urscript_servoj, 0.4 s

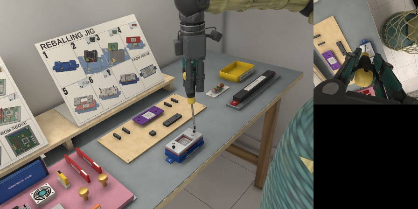R joints 112 44 96 125 116 97 -153, 520 -84 215, 0 1 -100, -84 54 1, 31. Torso joints 465. Camera 32 380 570, 70 -48 -53, -60 -79 -9
servoj([1.9600, 0.7617, 1.6730, 2.1883, 2.0223, 1.6933, -2.6743])
rq_move(185)
set_torso([0.465])

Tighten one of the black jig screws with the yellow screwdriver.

servoj([1.9444, 0.7577, 1.6781, 2.1912, 2.0117, 1.6921, -2.6907])
rq_move(203)
